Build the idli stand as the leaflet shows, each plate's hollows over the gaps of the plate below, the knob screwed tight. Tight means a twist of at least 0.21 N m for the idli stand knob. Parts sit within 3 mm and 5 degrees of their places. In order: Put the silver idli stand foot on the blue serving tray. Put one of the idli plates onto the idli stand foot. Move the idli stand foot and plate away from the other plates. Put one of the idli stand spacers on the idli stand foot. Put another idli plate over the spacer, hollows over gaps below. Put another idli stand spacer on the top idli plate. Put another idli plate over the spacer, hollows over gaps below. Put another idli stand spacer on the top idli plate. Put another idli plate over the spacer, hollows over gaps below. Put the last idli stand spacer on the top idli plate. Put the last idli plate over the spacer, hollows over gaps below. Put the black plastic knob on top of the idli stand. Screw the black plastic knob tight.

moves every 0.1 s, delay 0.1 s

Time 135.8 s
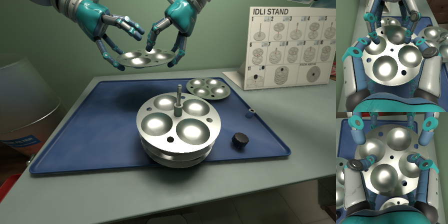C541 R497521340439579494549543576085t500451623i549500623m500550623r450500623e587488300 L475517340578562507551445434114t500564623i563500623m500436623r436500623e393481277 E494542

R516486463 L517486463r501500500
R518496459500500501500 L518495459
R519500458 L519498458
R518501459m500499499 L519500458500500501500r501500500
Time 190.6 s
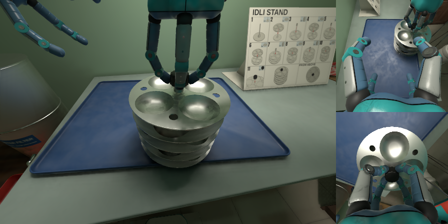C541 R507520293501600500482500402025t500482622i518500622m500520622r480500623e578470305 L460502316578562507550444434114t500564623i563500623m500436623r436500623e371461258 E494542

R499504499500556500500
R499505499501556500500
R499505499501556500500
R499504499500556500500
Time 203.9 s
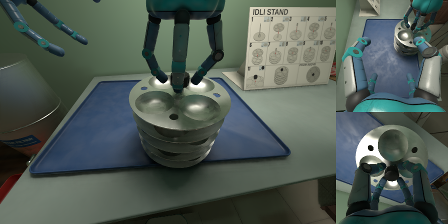C541 R507520292500600500400500502038t500474623i526500623m500526623r473500623e579471305 L460502316578562507550444434114t500564623i563500623m500436623r436500623e371461258 E494542

R500499499500445500500e499495500
R500498499500445500500
R500498500500445500500
R500499499500444499500
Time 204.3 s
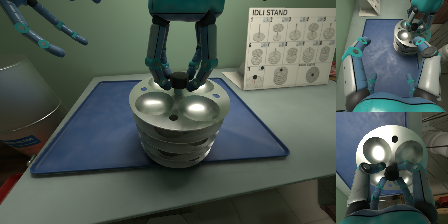C541 R507520292500600500431500428038t500474623i526500623m500526623r473500623e579469305 L460503316578562507550444434114t500564623i563500623m500436623r436500623e371461258 E494542

R500499499500444499500
R500499499500445500500
R500498499499445500500
R501498499500444500500
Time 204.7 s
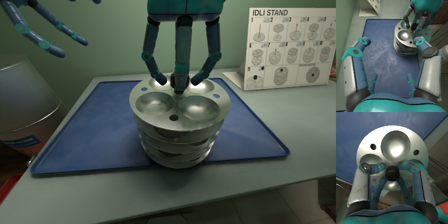C541 R507520292500600500507500400038t500474623i526500623m500526623r473500623e578469305 L460503316578562507550444434114t500564623i563500623m500436623r436500623e371461258 E494542

R500499499500445500500
R500499499500445499500
R500499499500444499500
R500499499500444500500
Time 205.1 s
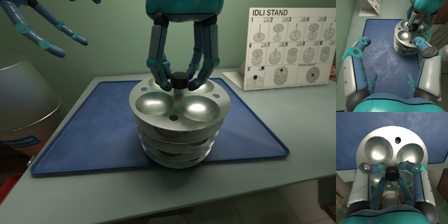C541 R507520292501600500578500437038t500474623i526500623m500526623r473500623e578468305 L460503316578562507550444434114t500564623i563500623m500436623r436500623e371461258 E494542

R501499499499445500500
R501498500500457500500
R500498500500479500500
hold
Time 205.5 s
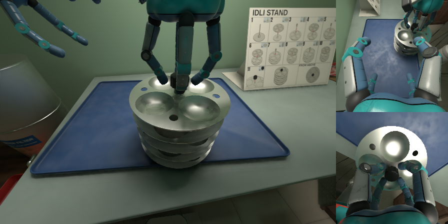C541 R507520292500600501600500501038t500474623i526500623m500526623r473500623e579468305 L460503316578562507550444434114t500564623i563500623m500436623r436500623e371461258 E494542

hold
R500499499500500500500
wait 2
Rt500505500i495500500m500496500r506500500
hold
Rt500505500i495500500m500496500r506500500
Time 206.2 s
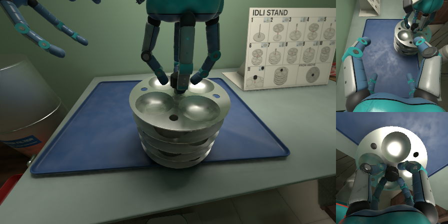C541 R507520292500600500600500503034t500477623i524500623m500524623r476500624e579468305 L460503316578562507550444434114t500564623i563500623m500436623r436500623e371461258 E494542

Rt500505500i495500500m500495500r506500500
Rt500505500i495500500r501500499
Rt500501500i498500500m500499500r503500499
Rt500509496i487500494m500487494r515500493
Rt500515491i478500487m500478488r525500487
R500500499t500516491i477500487m500477487r525500486
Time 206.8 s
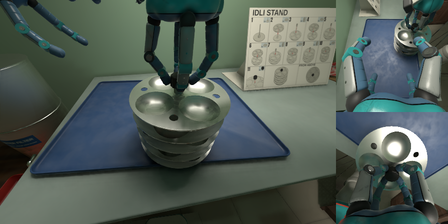C541 R507520292500600500600500503027t500481623i519500623m500521623r479500623e579468305 L460503316578562507550444434114t500564623i563500623m500436623r436500623e371461258 E494542

R500503499i478500488m500478488r524500487
R500504499500512500500i479500488
R501504499500534500500t500517491i476500486m500476486r526500485
R500505499500550500500t500519490i473500484m500473484r529500483
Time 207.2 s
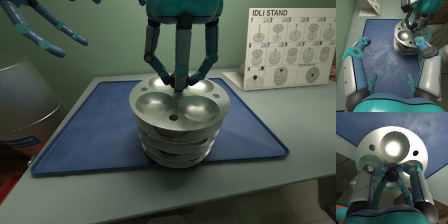C541 R507521293500600500599500489025t500481622i519500622m500520622r480500623e579468305 L460503316578562507550444434114t500564623i563500623m500436623r436500623e371461258 E494542

R500505499500556500500t500521488i471500481m500471482r531500480e499503500
R500504499501556500500r531500481
R500504499500556500500
R500504499500556500500
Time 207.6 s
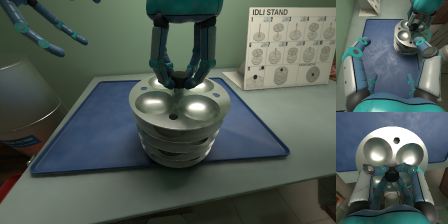C541 R507520293500600501561500421025t500482622i519500622m500520622r481500623e578468305 L460502316578562507550444434114t500564623i563500623m500436623r436500623e371461258 E494542

R500504499500557500500
R500504499500557500500
R500504499500557500500
R500504499500556500500
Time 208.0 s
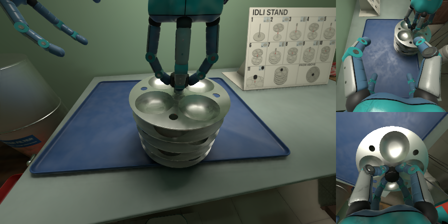C541 R507520292500600500482500402025t500482622i519500622m500520622r481500623e579469305 L460502316578562507550444434114t500564623i563500623m500436623r436500623e371461258 E494542

R499504499500556500500
R499504499501556500500
R499504499501556500500
R499504499500556500500
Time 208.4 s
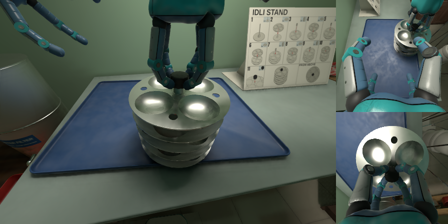C541 R507520292500600500416500446025t500481622i519500622m500520622r481500623e578471305 L460502316578562507550444434114t500564623i563500623m500436623r436500623e371461258 E494542

R499504500500556501500
R500504500500557501500
R500504500500556500500
R499504500500556500500
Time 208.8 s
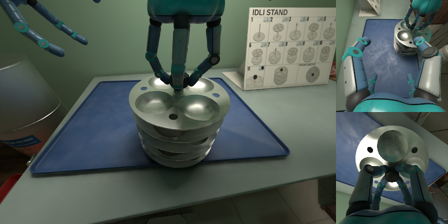C541 R507521292499600500404500526025t500482622i519500622m500520622r480500623e579473305 L460502316578562507550444434114t500564623i563500623m500436623r436500623e371461258 E494542

R500504500500556500500
R500504500500556500500
R500504500500557500500
R500504500501557500500
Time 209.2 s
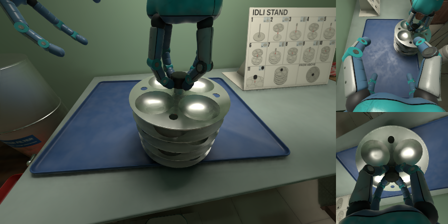C541 R507521292500600500454500589025t500481622i519500622m500520622r480500623e578475305 L460502316578562507550444434114t500564623i563500623m500436623r436500623e371461258 E494542

R500504500501556500500
R501504500500556500500
R501504500500557500500
R501504500501557500500
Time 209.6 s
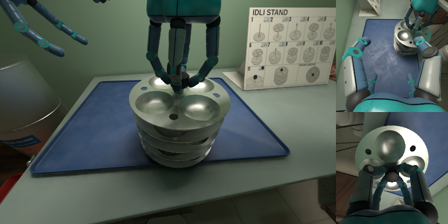C541 R507521292500600500534500594025t500482622i519500622m500520622r480500623e578477304 L460502316578562507550444434114t500564623i563500623m500436623r436500623e371461258 E494542

R501504499501556500500
R501502499500544500500e501501500
R501499499500522500500
R501498499
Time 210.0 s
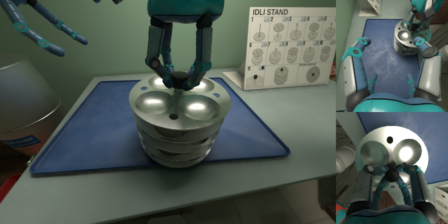C541 R507520292499600500586500550025t500481622i519500622m500520622r480500623e578478304 L460502316578562507550444434114t500564623i563500623m500436623r436500623e371461258 E494542

Re501494501
R501498499t500519489i474500484m499474485r528500484
Rt500520488i472500483m499473484r529500482
Rt500521487i471500481m499471482r531500481
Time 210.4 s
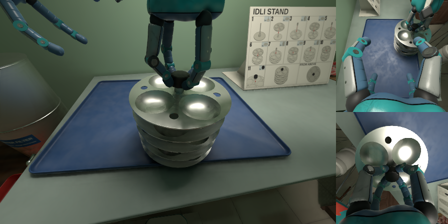C541 R507520292500600500587500549025t500481622i519500622m500520622r480500623e578476304 L460502316578562507550444434114t500564623i563500623m500436623r436500623e371461258 E494542

Rt500511495i484500493m500484493r517500493
Rt500500501i499500500m500499500r501500500
Rt500499500i501500500m500501500r499500500
Rt500498499i502500499m500502499r498500499
R500499499t500497499i503500499m500503499r497500499
Rm500503500r497500500
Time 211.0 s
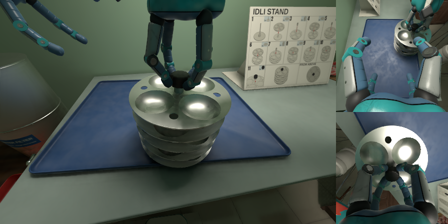C541 R507520292500600500587500549030t500478623i522500623m500522622r478500623e578476304 L460502316578562507550444434114t500564623i563500623m500436623r436500623e371461258 E494542

Rt500498500i502500500m500502500
Rt500498500i502500500r498500500
R500499499500488500500i502500501m500501501r498500500
R500499499500466500500t500498501i502500501m500502501
R500498499500450500500
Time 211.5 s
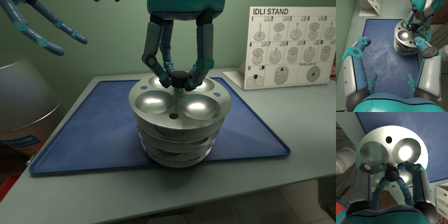C541 R507520292500600500584500555036t500475623i524500623m500525622r475500623e578476304 L460502316578562507550444434114t500564623i563500623m500436623r436500623e371461258 E494542

R501498499500446499500i501500500
R501499500500445499500
R500499500499445500500
R500499499499445500500
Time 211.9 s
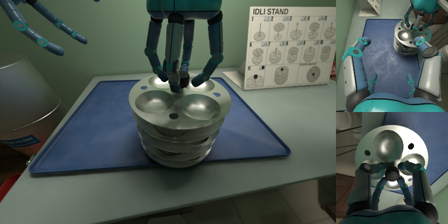C541 R507520292500600501521499598038t500474623i526500623m500526623r474500623e578474305 L460502316578562507550444434114t500564623i563500623m500436623r436500623e371461258 E494542

R500499499500445500500
R500499499500445500500
R500498499500444499500
R500498499500444499500
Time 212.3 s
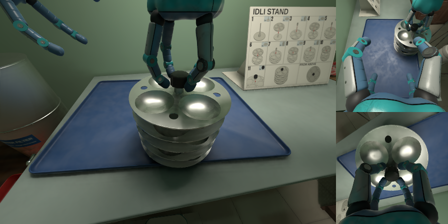C541 R507520292499600500443500582039t500474623i526500623m500526623r474500623e579473305 L460502316578562507550444434114t500564623i563500623m500436623r436500623e371461258 E494542

R500499499499445500500
R500499499499445500500
R500499499500444500500
R500499499500444500500
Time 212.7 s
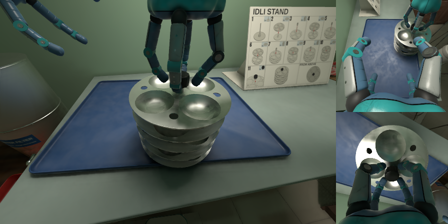C541 R507520292500600499401500513039t500474623i526500623m500526623r474500623e579472305 L460502316578562507550444434114t500564623i563500623m500436623r436500623e371461258 E494542

R500499499500445499500e498494500
R500498499500445499500
R500498499500444500500
R500499499500444500500
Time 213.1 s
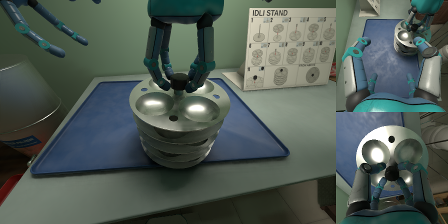C541 R507521292500600500423500436039t500474623i526500623m500526623r474500623e578471305 L460503316578562507550444434114t500564623i563500623m500436623r436500623e371462258 E494542

R500499500500445500500
R500499499500445500500
R500498499500445500500
R500498499500445499500
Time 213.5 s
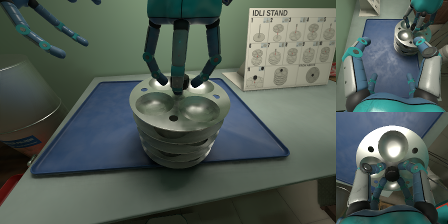C541 R507521292500600500496500400039t500474623i526500623m500526623r474500623e579470305 L460503316578562507550444434114t500564623i563500623m500436623r436500623e371462258 E494542

R500499499500445499500
R500499499499445500500
R501499499499445500500
R501499500500445500500
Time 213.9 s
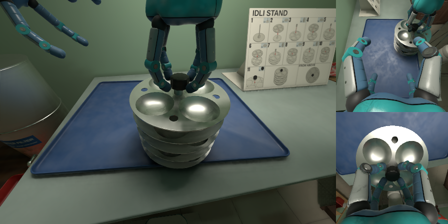C541 R507521292500600500571500429039t500474623i526500623m500526623r474500623e578469305 L460503316578562507550444434114t500564623i563500623m500436623r436500623e371462258 E494542

R500499499500444500500
R500498499500456500500
R500498499500479500500
hold
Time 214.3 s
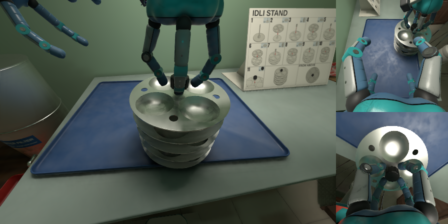C541 R507521292500600500600500498039t500474623i526500623m500526623r474500623e579468305 L460503316578562507550444434114t500564623i563500623m500436623r436500623e371462258 E494542

hold
Rt500505500i496500500m500496500r504500500
Rt500506500i495500500m500495500r505500500
Rt500506500i495500500m500495500r505500500
